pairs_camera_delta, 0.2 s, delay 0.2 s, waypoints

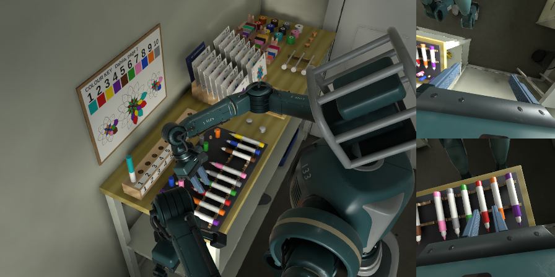R -15 151 1213, 41 79 45, -47 61 -64, 28. L -61 269 813, 0 71 70, -47 62 -63, 110. Base. Camera 1022, 0 -71 -70

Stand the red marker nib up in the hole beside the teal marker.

R: position x=+22 y=+7 z=+5 rotation rx=-2.5 ry=+3.5 rz=-3.6 | L: position x=+0 y=+0 z=+0 | base forward=+0 left=+0 turn_left=+0.0
